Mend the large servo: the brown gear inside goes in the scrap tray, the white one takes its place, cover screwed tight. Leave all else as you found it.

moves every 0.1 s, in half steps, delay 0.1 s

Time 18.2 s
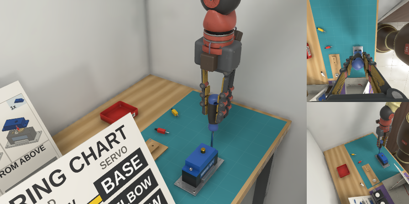C534 R532610407500600500579500439032e582457370

hold
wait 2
R508482503
R511466509500504500500
R509466508500520500500
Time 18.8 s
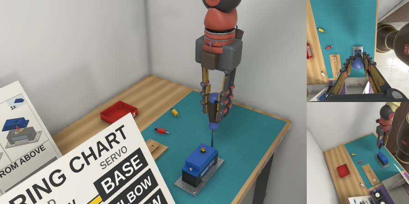C534 R533608408500600500579501438032e583457369

R505480503500542500500
R504488499500566500500
R502488499500584500500
R502482499500598500500
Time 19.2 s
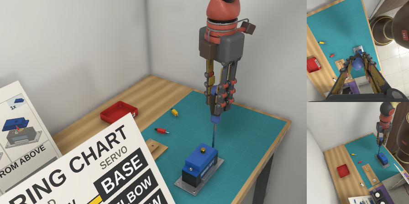C534 R533605408500600500550501413032e586454367

R503478497500606500500
R503476497500610500500
R502476499499610498500
R502476499499608498500
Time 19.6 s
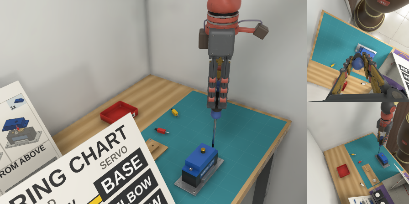C534 R533600408500600501473501404032e588453365

R500476500500610500500
R500478500500610500500
R500480500500610500500
R499482498500610500500
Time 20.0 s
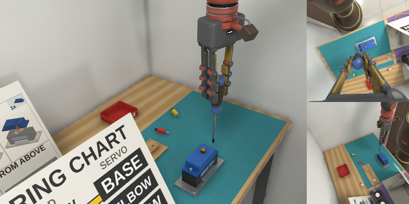C534 R533596408500600500411500454032e590451364

R496482495500610500500
R492486491500610500500
R490492485500610500500
R491498487500610500500
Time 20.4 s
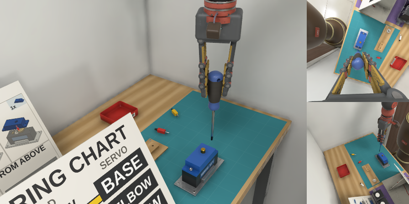C534 R531594406500600500406500535032e591450362

R492504491500608500500
R496508495500602500500
R500512497500592500500
R502510499501574502500
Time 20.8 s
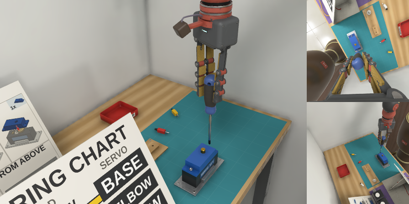C534 R529595405500600500458500591032e590451362

R503506500501556502500
R503500500500530500500
R503498500500510500500
hold
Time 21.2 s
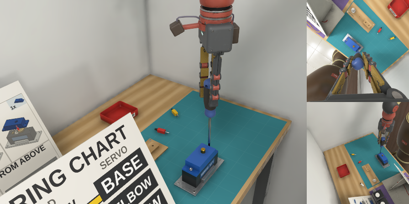C534 R529597404500600500491500600032e589452363

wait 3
R504496502
R505496503
hold
hold
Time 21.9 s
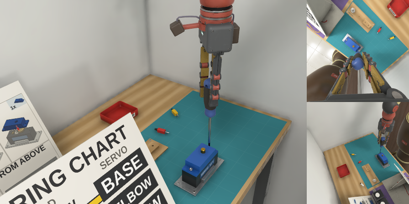C534 R530597405500600500491500600032e589452363

hold
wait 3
R504500499
R504502499
R504504499
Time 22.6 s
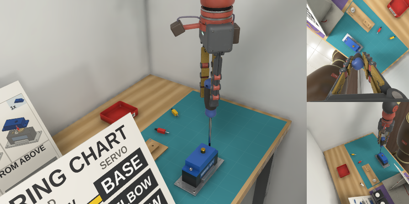C534 R530598405500600500491500600032e589452363

R503504500
R503506500
R503504500
hold
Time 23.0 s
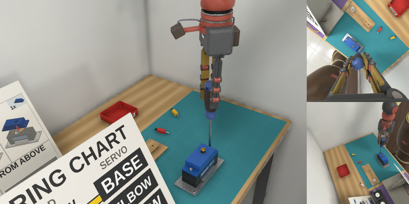C534 R530599405500600500491500600032e588452364

hold
hold
R503504500500452500500
R503504497500402500500
R503504497500382500500
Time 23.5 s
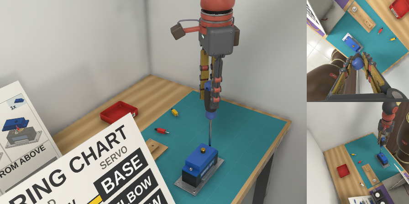C534 R530599405500600500478500597032e588452364

R504502499498382501500
R506502500498382501500
R506502500498380501500
R503502497500380500500
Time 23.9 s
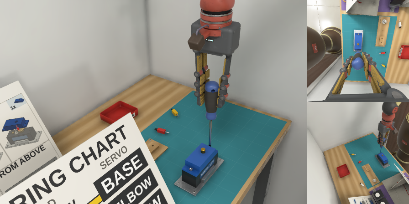C534 R530599404500600500411500545032e588453364

R507502496501382502500
R506502500498382501500
R507502499498380501500
R506502498500380500500
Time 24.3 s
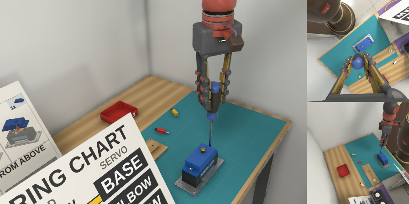C534 R530599404500600501409500459032e588452363

R504502499500382500500
R503502500499382498500
R505502503497382500500
R507502502498380501500
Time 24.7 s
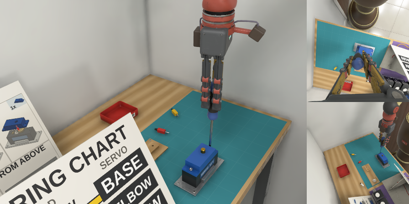C534 R531599404500600501474501403032e588452363

R507502502498380501500
R506502500500382500500
R503502497502382499500
R502502499502380499500
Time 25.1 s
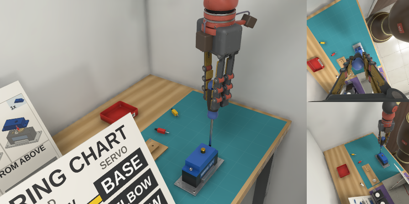C534 R531599405499600500559501419032e589452364

R501502502499380498500
R501502502499382498500
R503502500500390500500
R506502498501430502500
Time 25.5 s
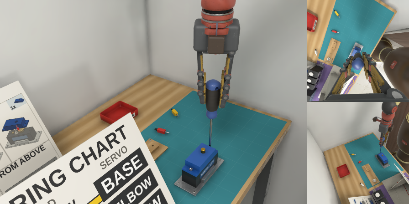C534 R530599405500600500600500495032e588453364

R504502502500474500500
hold
hold
R504496499
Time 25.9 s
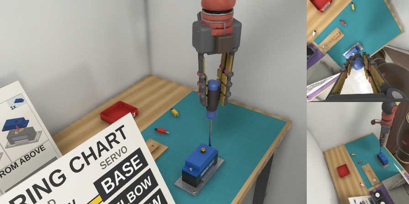C534 R530599405500600500597500526032e588453364

R505492496503508500500
R505490496503548500500
R506492500500592500500
R504496499500612500500
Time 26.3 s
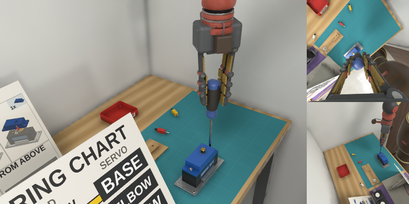C534 R530598405500600501599500511032e589452363

R503498500500616500500
R502496499500616500500
R502496499500616500500
R503496500500614500500
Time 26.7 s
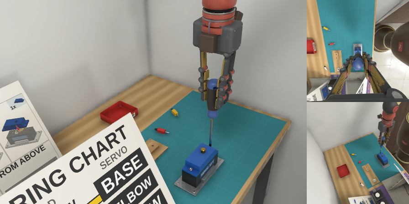C534 R531598405500600501573501432032e589452363

R503498500500614500500
R502496499500616500500
R502496499500616500500
R502496499500616500500
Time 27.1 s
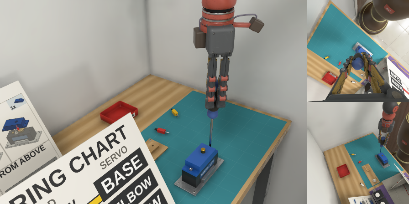C534 R530598404500600501496501400032e589452363

R502498499500616500500e490500506
R501498502500616500500
R501496502500616500500
R503496500500616500500
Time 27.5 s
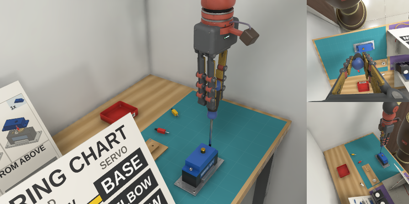C534 R530598404500600500421500439032e588452363

R503496500501616502500
R503496500501616502500
R501496502500616500500
R501496502500616500500
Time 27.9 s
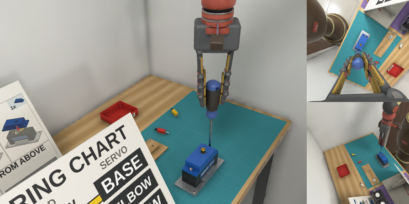C534 R530598404500600501402499522032e589452363

R501498502500616500500
R504498502500616500500
R504498502500608500500
R501502502500568500500
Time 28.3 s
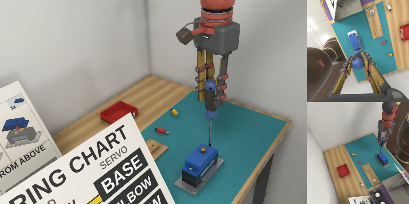C534 R530598405500600500454500589032e589452363

R501506502500516500500
R502504499500454500500
R503502497501408502500
R505502496501386502500
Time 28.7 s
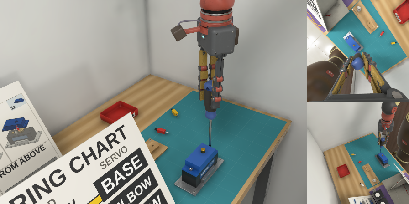C534 R530599405500600500468500595032e588453364

R502502499500382500500
R503502500500382500500
R504502502498382501500
R507502499500382503500
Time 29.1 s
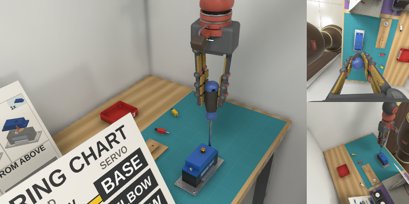C534 R530599404501600500408500538032e588453364

R506502498501382502500
R503502500500382500500
R503502500500382500500
R503502500500382500500
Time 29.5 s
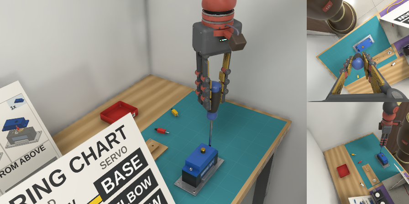C534 R530599404500600501411500454032e588453363

R503502500500382500500
R504502502498382501500
R504502502498382501500
R506502498501382502500
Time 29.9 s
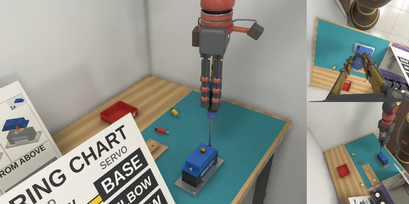C534 R530599405500600500478500402032e588453364

R504502499501382502500
R503502500500382500500
R503502500500382500500
R503502500500382500500
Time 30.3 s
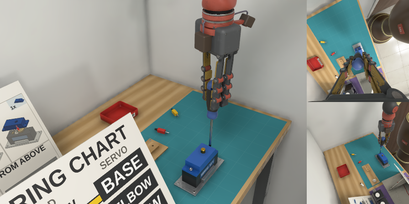C534 R530599405500600500561500420032e588453364

R503502500500382500500
R503502500500382500500
R506500500500390503500
R506496500500430503500
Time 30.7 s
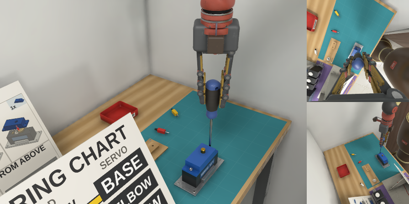C534 R530599405500600500600500495032e588453364

R503492500500482500500
R502490499502542499500
R502492499502590499500
R504496499500612500500
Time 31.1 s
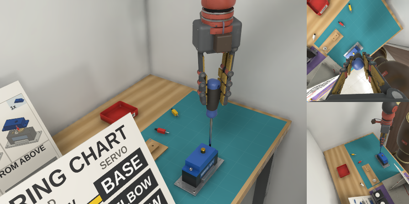C534 R530598405500600500599500511032e589452363

R503496500500616500500
R503496500500616500500
R503496500500616500500
R504496499500616500500
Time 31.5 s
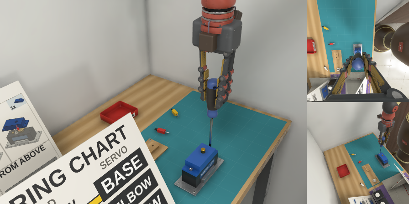C534 R530598405500600500574500432032e589452363

R504496499500616500500
R502496499500616500500
R502496499500616500500
R502498499500616500500
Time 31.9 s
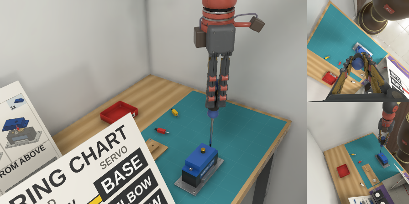C534 R531598404500600500495500400032e589452363

R503498500500616500500
R501496502500616500500
R501496502500616500500
R502496499500616500500
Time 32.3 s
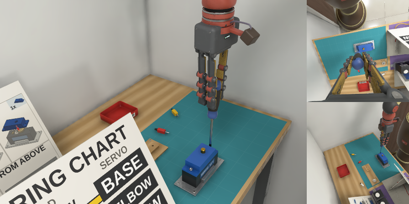C534 R530598404500600500420500439032e589452363

R503496500500616500500
R501496502500614500500
R501496502500616500500
R501498502500616500500
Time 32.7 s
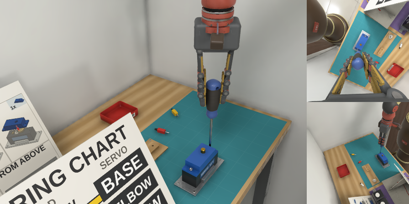C534 R530598405500600500402500522032e589452363

R504498502500616500500
R502496499502616499500
R502496499502608499500
R501496502500568500500
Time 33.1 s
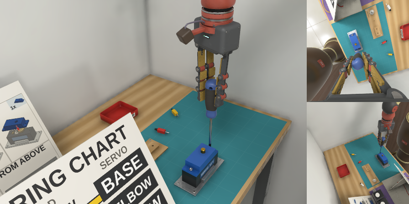C534 R530598405500600500454500589032e589452363

hold
hold
hold
R503502500
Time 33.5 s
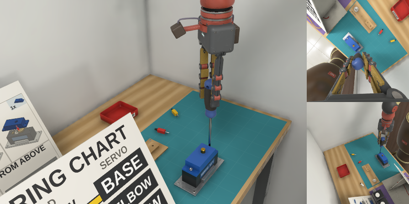C534 R530598405500600500482500598032e589452363

R503508500500494500500
R502506499500454500500
R503502497501408502500
R504502499500386503500
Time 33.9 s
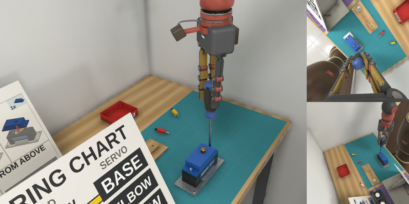C534 R530599405500600500469500595032e588453364

R503502500498382501500
R502502499500384500500
R502502499500384500500
R506502498500382503500
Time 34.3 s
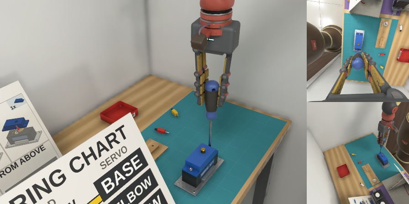C534 R530599405500600500408500539032e588453363

R506502498500382503500
R504502499498382501500
R504502499500382500500
R504502502498384501500
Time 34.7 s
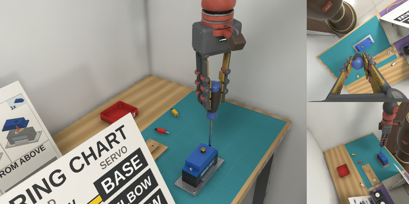C534 R530599404500600501411500454032e588453363

R504502502498384501500
R504502499500382500500
R506502498501382502500
R503502500500382500500
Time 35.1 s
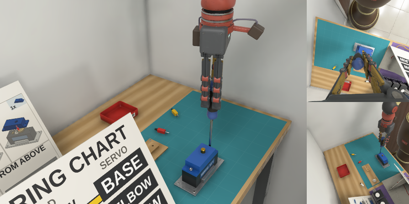C534 R530599405500600500478500402032e589453363

R503502500500382500500
R503502500500382500500
R504502502498384501500
R504502502498384501500
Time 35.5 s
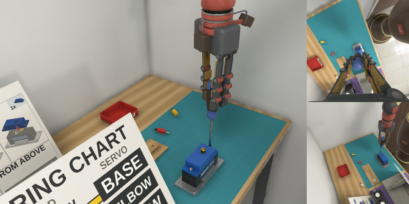C534 R530599405500600500561500421032e589453363

R504502499501382502500
R504502499501382502500
R504500499501390502500
R501496502500432500500
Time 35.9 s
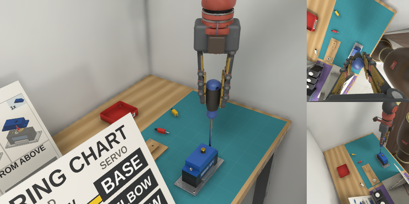C534 R530599405500600500600500495032e589453363

R501492502500482500500
R503490500500542500500
R506492498501592502500
R507496496501612502500
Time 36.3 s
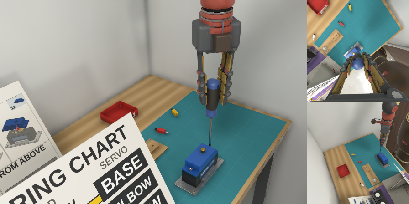C534 R530598405500600500599500511032e589453363

R504496499500614500500
R501496502499616498500
R500498503499616498500
R502498499500616500500
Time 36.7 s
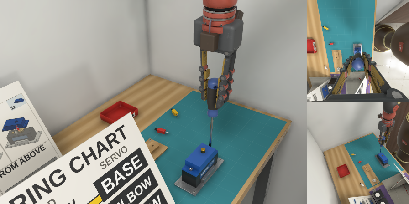C534 R531598405500600500573500432032e590452363

R503496497500616500500
R503496497500616500500
R504496499500616500500
R503496500500616500500
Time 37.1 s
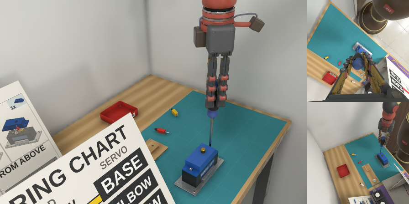C534 R530598404500600500495500400032e590452363

R500496500500616500500
R500498500500614500500
R502498499500614500500
R502496499500616500500
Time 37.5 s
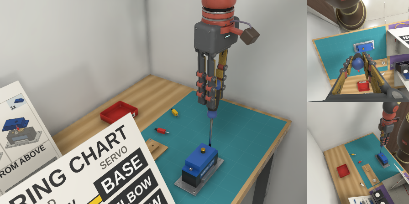C534 R530598404500600500421500439032e589452363

R501496502500616500500
R501496502500616500500
R501496502500616500500
R503496503500616500500
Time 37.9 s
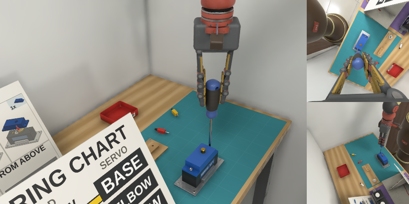C534 R530598404500600500402500521032e589453363

R503496503500616500500
R503498503500616500500
R504498502500608500500
R503502500500568500500
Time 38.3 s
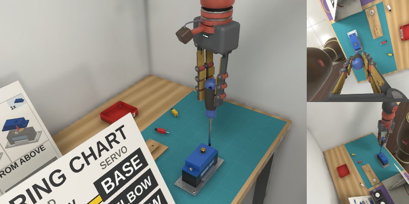C534 R530598405500600500454500589032e589453363

R504506499501516502500
R503504497501456502500
R500502500500408500500
R502502499500386500500
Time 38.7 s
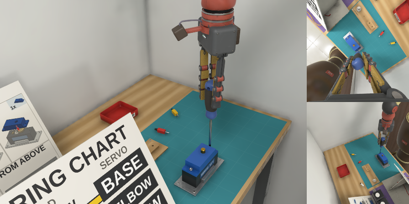C534 R530599405499600500468499595032e589453363

R502502499500382500500
R504502499500382503500
R503502500498382501500
R503502500498382501500
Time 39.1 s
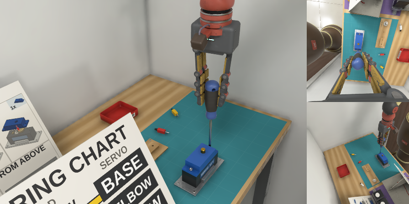C534 R530599405500600500408500538032e589453363

R502502499500382500500
R505502496501382502500
R507502499500382503500
R506502500498382501500
